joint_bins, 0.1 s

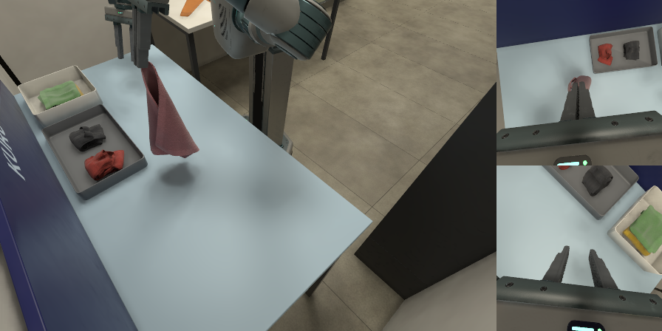R joints 97 32 -82 128 82 -83 48, 516 -32 178, 29 26 -92, 76 -65 6, 44. L joints 147 65 -107 108 106 -105 55, 504 445 413, 33 9 -94, 25 -97 0, 2. Torso joints 614. Base. Camera 546 1077 765, -28 -55 -79, -89 45 0

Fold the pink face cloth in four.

128 125 129 131 126 129 140 92 128 122 128 129 131 131 134 5 127 128 128 128
